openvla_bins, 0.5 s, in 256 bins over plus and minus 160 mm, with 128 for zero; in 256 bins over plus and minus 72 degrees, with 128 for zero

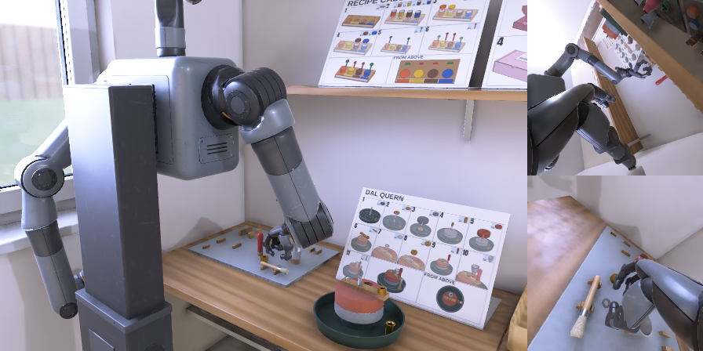R 48 264 1379, -2 97 24, -65 -20 73, 12, tips 18 27 108, 26 66 109, 6 44 75, -13 40 66. L -373 220 1260, 33 -52 79, -89 12 45, 96, tips 17 13 122, 29 -106 123, 6 -107 125, -18 -107 121. Base. Camera 614, 0 -97 -23

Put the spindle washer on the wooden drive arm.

129 149 135 128 128 128 31 128 128 128 128 128 128 128 128 128 128 128 128 128 128 128 128 128 128 255 128 128 128 128 128 128 128 128 128 128 128 128 128 128 128
